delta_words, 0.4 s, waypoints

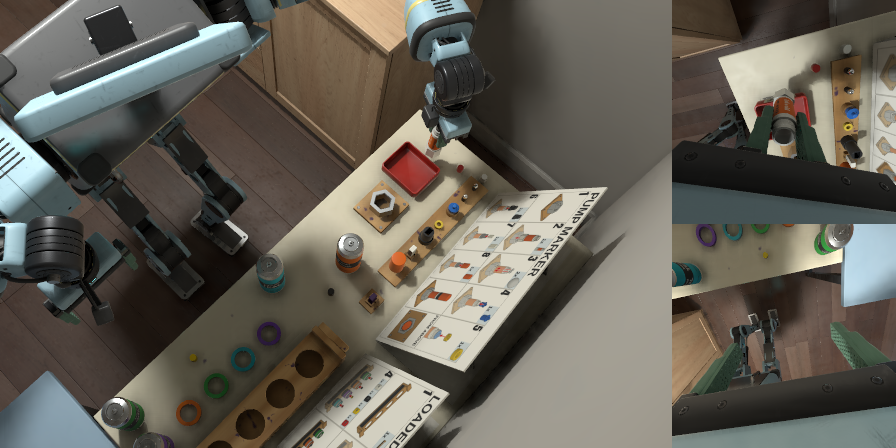R -336 1047 274, 0 100 0, -67 0 -74, 110. L 249 1212 647, 1 100 -1, 34 -1 -94, 27. Base. Camera 1328, 3 94 35, 100 -3 0

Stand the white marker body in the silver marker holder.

R right 0 L left 90 up 20 near 95 cw 8 close 9 B500500500
